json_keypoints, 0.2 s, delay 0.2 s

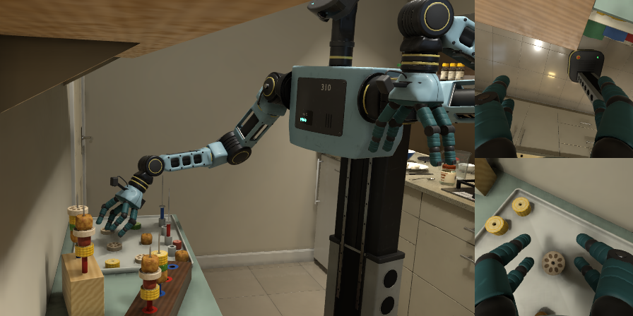R 571 -366 79, 62 16 -77, 26 -97 0, 59, tips 19 -38 131, 19 37 131, -19 37 131, -19 -37 131. L 272 434 427, 0 0 -100, 0 -100 0, 112, tips 19 66 131, 19 -66 131, -19 -66 131, -19 66 131. Base. Camera 937 972 548, -50 -85 -18, -86 50 4
{"right": {"points": [496.4, -385.5, 171.2, 560.9, -328.0, 79.1, 581.2, -404.1, 79.4], "thumb": [18.6, -37.7, 131.4], "index": [18.6, 37.3, 131.1], "middle": [-18.6, 37.3, 131.1], "ring": [-18.6, -37.1, 131.2]}, "left": {"points": [272.1, 434.2, 547.4, 272.0, 368.0, 427.6, 272.1, 499.7, 427.3], "thumb": [18.6, 66.1, 131.0], "index": [18.6, -66.1, 131.0], "middle": [-18.6, -66.1, 131.0], "ring": [-18.6, 66.1, 131.0]}, "base": [0.0, 0.0, 0.000]}

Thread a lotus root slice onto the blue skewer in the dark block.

{"right": {"points": [495.5, -384.2, 126.0, 559.9, -326.4, 33.8, 580.3, -403.0, 34.2], "thumb": [18.6, -37.9, 131.4], "index": [18.6, 37.6, 131.1], "middle": [-18.6, 37.4, 131.2], "ring": [-18.6, -36.8, 131.0]}, "left": {"points": [272.1, 433.9, 547.5, 272.0, 367.8, 427.7, 272.1, 499.5, 427.4]}}
